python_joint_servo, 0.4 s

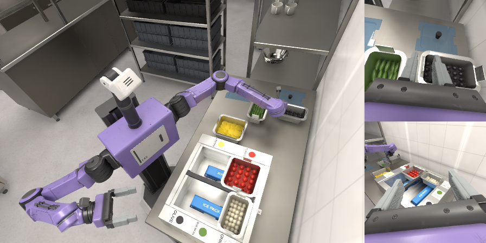R joints 103 112 109 140 -12 -49 143, 364 -213 380, 50 85 -16, 86 -48 19, 94. L joints 118 89 56 88 -6 125 61, 379 737 124, -26 77 -58, 95 32 0, 32. Torso joints 665. Base. Camera 715 -164 1072, -54 34 -77, 67 73 -15
right.servo_j([1.805, 1.956, 1.899, 2.444, -0.218, -0.862, 2.496])
right.gripper.move(0.094)
left.servo_j([2.066, 1.562, 0.972, 1.531, -0.100, 2.174, 1.071])
left.gripper.move(0.032)
torso.move(0.665)
base.move(0.000, 0.000, 0.000)

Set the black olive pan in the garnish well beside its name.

left.servo_j([2.021, 1.542, 0.929, 1.496, -0.010, 2.071, 1.183])
